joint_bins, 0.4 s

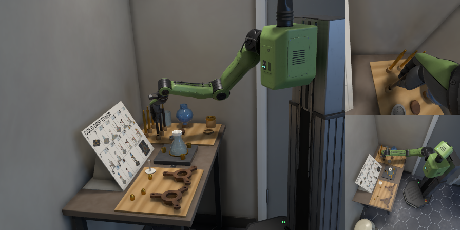R joints 19 36 85 -93 70, 500 -502 119, 0 0 -100, 20 -98 0, 5, tips 16 41 125, 21 62 127, 4 59 127, -10 40 66. Torso joints 702. Base. Camera 894 1344 780, -24 -92 -32, -96 28 -8

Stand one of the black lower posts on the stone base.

126 119 154 118 106 0 128 128 128 128 128 128 128 128 128 128 128 128 128 128 128 128
